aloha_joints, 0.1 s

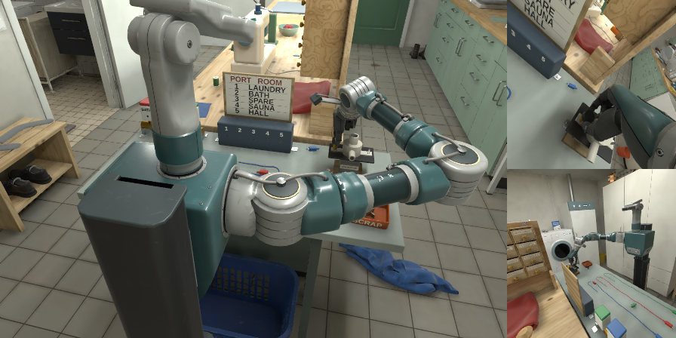R joints 94 65 -88 102 73 -63 34, 594 -269 1007, 1 0 -100, 99 12 1, 10, tips 15 29 124, 15 65 125, 7 44 67, -9 40 60, -21 40 54. Torso joints 662. Base. Camera -380 -223 1558, 80 18 -58, 22 -97 0
[1.642, 1.140, -1.538, 1.774, 1.272, -1.097, 0.586, 0.10, 0.015, 0.029, 0.124, 0.015, 0.065, 0.125, 0.007, 0.044, 0.067, -0.009, 0.040, 0.060, -0.021, 0.040, 0.054, 0.662, 0.000, 0.000, 0.000]

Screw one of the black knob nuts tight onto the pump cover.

[1.650, 1.055, -1.552, 1.818, 1.047, -1.360, 1.149, 0.00, 0.017, 0.046, 0.119, 0.018, 0.048, 0.120, 0.007, 0.044, 0.064, -0.009, 0.040, 0.058, -0.021, 0.041, 0.052, 0.662, 0.000, 0.000, 0.000]
